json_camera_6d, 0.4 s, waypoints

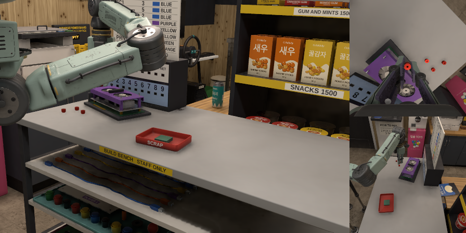R -250 -124 1323, -4 96 29, -100 -4 -1, 13. Base. Camera 400, 4 -96 -29
{"arm": {"position": [-0.250, -0.124, 1.323], "rotation": [-0.007, 0.285, -0.958, -0.999, -0.043, -0.006], "gripper": 0.013}, "base": [0.000, 0.000, 0.000]}

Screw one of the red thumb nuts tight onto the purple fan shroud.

{"arm": {"position": [-0.185, -0.114, 1.322], "rotation": [0.119, 0.292, -0.949, -0.992, 0.001, -0.124], "gripper": 0.008}, "base": [0.000, 0.000, 0.000]}
